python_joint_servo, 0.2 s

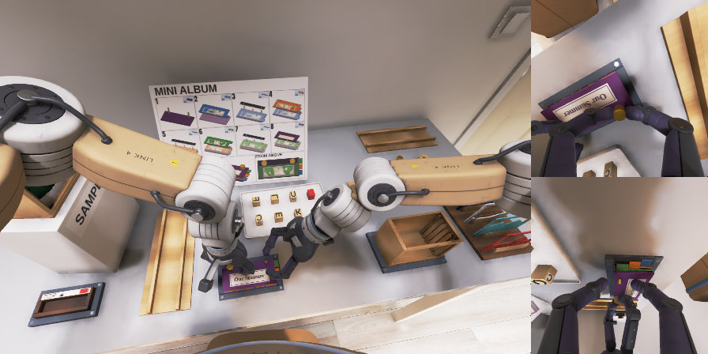R joints 70 26 -103 102 -39 -6 -30, 305 -25 37, -7 58 -81, -99 -10 1, 32, tips 0 -24 146, 0 24 147. L joints 88 -3 -120 98 -61 -6 80, 295 66 22, 0 0 -100, 34 94 0, 12, tips 0 15 129, 0 -14 130. Torso joints 601. Base. Camera 93 -5 605, 63 -3 -77, -5 -100 0
right.servo_j([1.217, 0.456, -1.796, 1.778, -0.682, -0.110, -0.521])
right.gripper.move(0.032)
right.move_thumb(0.000, -0.024, 0.146)
right.move_index(0.000, 0.024, 0.147)
left.servo_j([1.536, -0.058, -2.094, 1.702, -1.058, -0.113, 1.393])
left.gripper.move(0.012)
left.move_thumb(0.000, 0.015, 0.129)
left.move_index(0.000, -0.014, 0.130)
torso.move(0.601)
base.move(0.000, 0.000, 0.000)

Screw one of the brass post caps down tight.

right.servo_j([1.215, 0.455, -1.799, 1.784, -0.682, -0.129, -0.521])
right.gripper.move(0.038)
right.move_index(0.000, 0.030, 0.149)
left.servo_j([1.607, -0.091, -2.175, 1.727, -0.964, -0.065, 0.936])
left.gripper.move(0.000)
left.move_thumb(0.000, 0.010, 0.126)
left.move_index(0.000, -0.005, 0.125)
torso.move(0.597)
